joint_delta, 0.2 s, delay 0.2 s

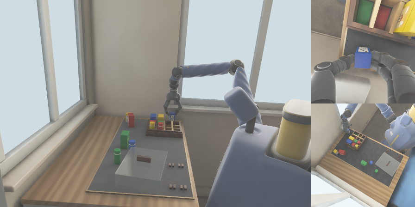R joints 149 39 -137 104 -76 39 96, 710 -345 93, 0 0 -100, 70 72 0, 37, tips 0 -31 176, 15 29 178, -15 28 178. Torso joints 291. Base. Camera -148 1041 672, 57 -77 -30, -79 -61 4

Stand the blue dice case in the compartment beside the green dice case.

R541463505509507553294485t500511497i500491498m500491498 T498 B500500500
